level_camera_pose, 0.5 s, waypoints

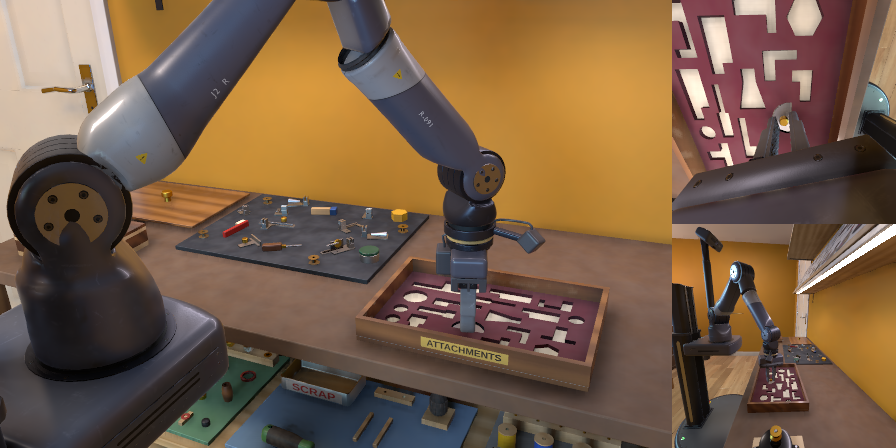R 164 489 806, 0 100 0, -19 0 -98, 17. Base. Camera 515, -2 38 92, 100 6 0
R541622452500600500481500402017 B500500500

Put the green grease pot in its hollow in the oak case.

R540615454500600500481500402048
